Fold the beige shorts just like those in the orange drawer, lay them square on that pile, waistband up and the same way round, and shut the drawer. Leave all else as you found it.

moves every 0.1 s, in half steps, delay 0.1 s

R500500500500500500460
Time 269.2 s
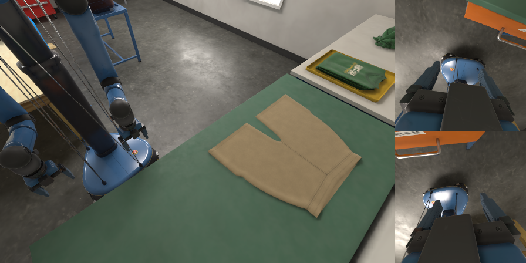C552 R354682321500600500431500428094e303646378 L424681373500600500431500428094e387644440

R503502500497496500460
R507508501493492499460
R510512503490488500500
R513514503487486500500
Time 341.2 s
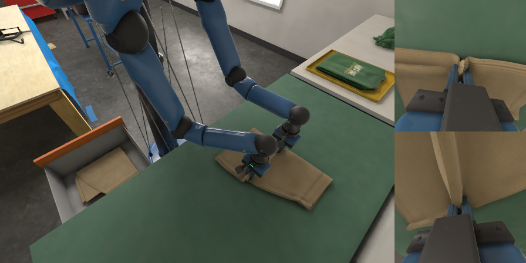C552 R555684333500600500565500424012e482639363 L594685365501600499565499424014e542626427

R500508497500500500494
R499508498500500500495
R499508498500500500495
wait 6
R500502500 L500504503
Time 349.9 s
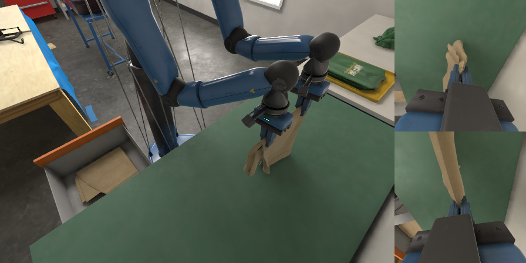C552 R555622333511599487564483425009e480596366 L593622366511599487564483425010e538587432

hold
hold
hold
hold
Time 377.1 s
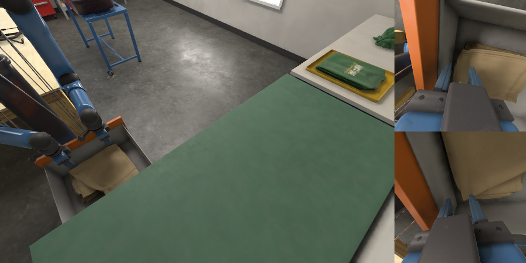C552 R331705361492599510564513425042e257648373 L369705395492599510564513425042e324647453

R509438488491500492500 L509438488491500492500
R510438490489500493500 L510438490489500493500
R508440491488500491500 L508440491488500491500
R507442492487500490500 L507444492489500489500
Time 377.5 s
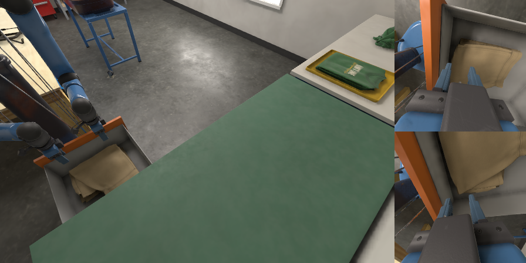C552 R333691359498600502565503424042e257648373 L371691393498600502565503424042e323647454

R505446493488500491500 L505446493490500490500
R505450493490500490500 L503450495491500492500
R503456495491500492500 L503458495491500492500
R502474499495500497500 L502474499
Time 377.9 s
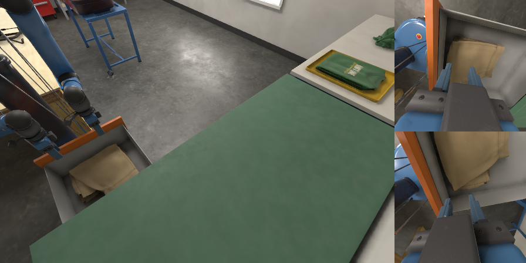C552 R334679358506600494564491424042e256648373 L372679392506600494565492424042e322647455

hold
L502500499
hold
hold
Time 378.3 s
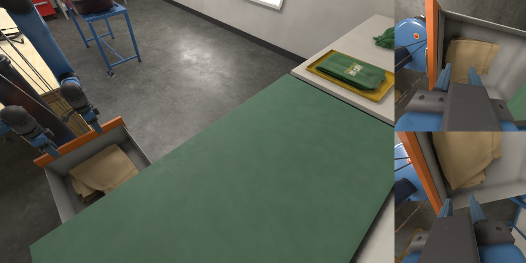C552 R334677358507599492564490424042e256648373 L372677391507599493565490424042e323647455

hold
hold
R497500500
hold
R500498500
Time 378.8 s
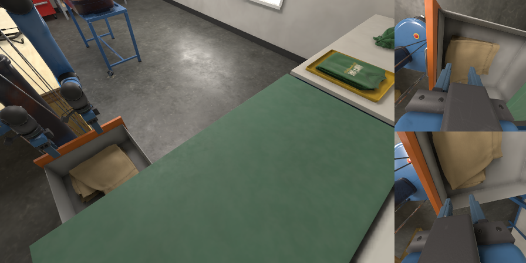C552 R334677357507599492564490424042e256648373 L372677391507599493565490424042e323647455

hold
hold
R490500513499500498460
R480502526499500498460
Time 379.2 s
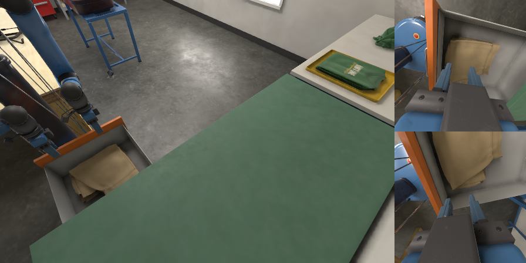C552 R333677359507599492564489424042e255648373 L372677391507599493565490424042e323647455

R473504531499500498460
R475506533499500498500
R473510534499500498500
R473512537499500498474
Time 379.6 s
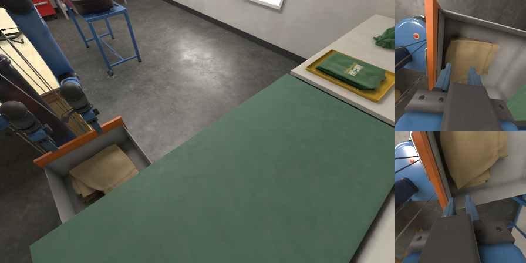C552 R327679366508599490564487424012e247647373 L372677391507599493565490424042e323647455

R473514537499500498500
R471516535498500497500
R470518536
R470520536499500498500
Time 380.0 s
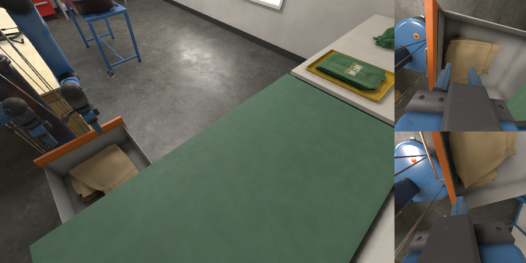C552 R321682374510599489564485425000e239645369 L372677391507599493565490424042e323647455

R470524536
R470528536499500498500
R477532528
R484534518499500498500
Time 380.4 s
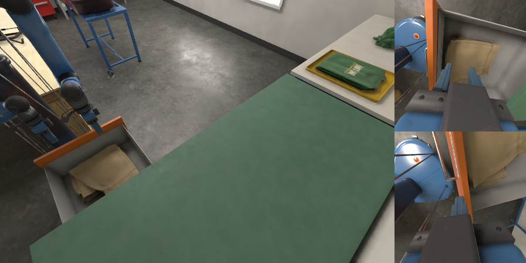C552 R315689381511599487564483425000e233644363 L372677391507599493565490424042e323647455

R492536509499500498500
R498538504498498497500
R500538500
R500534500499500498500
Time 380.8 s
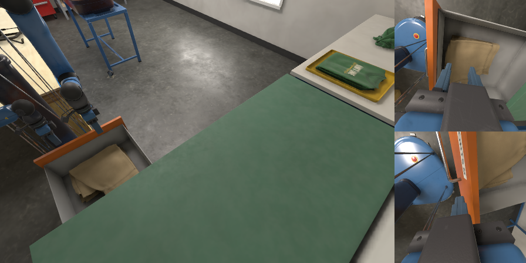C552 R314697382513598485564480426000e232643361 L372677391507599493565490424042e323647455

R500520500
R500506500499500498500
hold
hold
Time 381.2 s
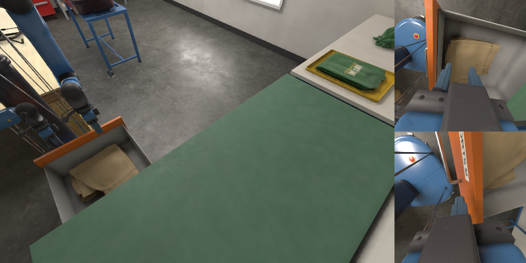C552 R314700382514598484563479426000e232643361 L372677391507599493565490424042e323647455

R502500496
R507500492
R510500490497500500500
R510502490
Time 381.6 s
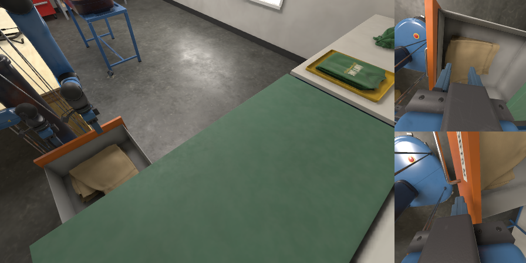C552 R315700381514598484563479426000e232643362 L372677391507599493565490424042e323647455

R510502487498500497500
R513502485498500497500
R514502482498500497500
R517500479495500497500
